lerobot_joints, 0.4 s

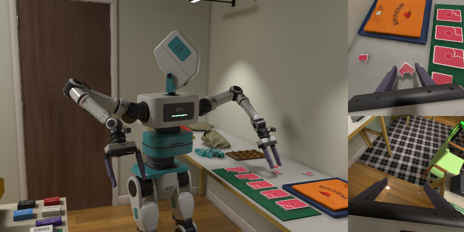R joints 31 120 -50 138 -110 32 46, 383 -420 165, 57 0 -82, 0 -100 -1, 128. L joints 29 107 -59 116 -106 30 31, 403 517 78, 50 5 -87, 8 -100 -1, 64. Torso joints 386. Base. Camera 1537 -1007 664, -81 56 -17, 57 82 2
{"right_j1.pos": 30.5, "right_j2.pos": 120.1, "right_j3.pos": -49.9, "right_j4.pos": 137.5, "right_j5.pos": -110.0, "right_j6.pos": 31.9, "right_j7.pos": 45.6, "right_grip.pos": 100, "left_j1.pos": 29.2, "left_j2.pos": 107.2, "left_j3.pos": -59.3, "left_j4.pos": 115.8, "left_j5.pos": -106.1, "left_j6.pos": 30.1, "left_j7.pos": 30.8, "left_grip.pos": 50, "t1.pos": 386.3, "forward.pos": 0.0, "left.pos": 0.0, "turn_left.pos": 0.0}

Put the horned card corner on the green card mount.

{"right_j1.pos": 30.5, "right_j2.pos": 120.1, "right_j3.pos": -49.8, "right_j4.pos": 137.5, "right_j5.pos": -109.9, "right_j6.pos": 31.9, "right_j7.pos": 45.5, "right_grip.pos": 100, "left_j1.pos": 28.4, "left_j2.pos": 114.3, "left_j3.pos": -64.9, "left_j4.pos": 121.6, "left_j5.pos": -85.7, "left_j6.pos": 20.3, "left_j7.pos": -2.5, "left_grip.pos": 42, "t1.pos": 385.8, "forward.pos": 0.1, "left.pos": 0.0, "turn_left.pos": 0.0}
